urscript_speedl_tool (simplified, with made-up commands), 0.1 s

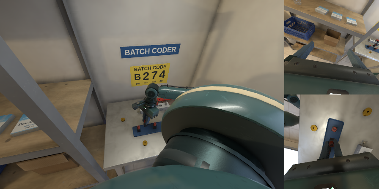R 21 504 375, -14 98 -11, -64 0 77, 15. L -436 244 -200, -30 49 81, 93 -2 36, 110. Base. Head -49 39. Camera 596, 0 63 78, 100 0 0

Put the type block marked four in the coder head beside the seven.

right: speedl(in_tool([-0.034, 0.046, -0.062, -0.27, -0.01, 1.42]), a=5)
right: rq_move(255)
left: speedl(in_tool([0.000, 0.000, 0.000, 0.00, 0.00, 0.00]), a=5)
left: rq_move(0)
set_base([0.000, 0.000, 0.00])
set_head([0.00, 0.00])
